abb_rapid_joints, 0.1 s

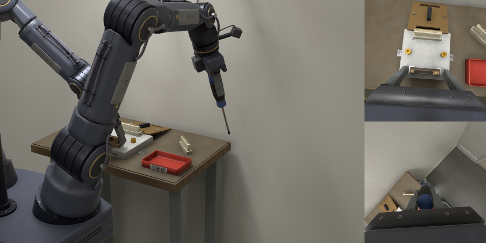R joints 3 8 2 91 -28 62 -134, 492 -327 243, 33 -9 -94, -64 -75 -15, 29. L joints -21 38 22 118 -75 45 97, 418 2 55, 42 0 -91, 0 -100 0, 96. Torso joints 490. Base. Camera -914 -1062 769, 80 48 -37, 52 -86 0
T_ROB_R: MoveAbsJ [2.8,8.3,1.7,91.3,-27.6,61.6,-133.7], vmax, fine, tool0;
T_ROB_R: g_MoveTo 28.9;
T_ROB_L: MoveAbsJ [-20.9,37.8,21.9,118.0,-74.6,45.4,97.2], vmax, fine, tool0;
T_ROB_L: g_MoveTo 95.6;
Set_torso [490.0];
Set_base [0.0,0.0,0.0];

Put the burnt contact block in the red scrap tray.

T_ROB_R: g_MoveTo 0.0;
T_ROB_L: MoveAbsJ [-20.9,37.8,21.9,118.0,-74.5,45.5,97.1], vmax, fine, tool0;
T_ROB_L: g_MoveTo 55.6;
Set_base [-0.1,0.0,0.0];
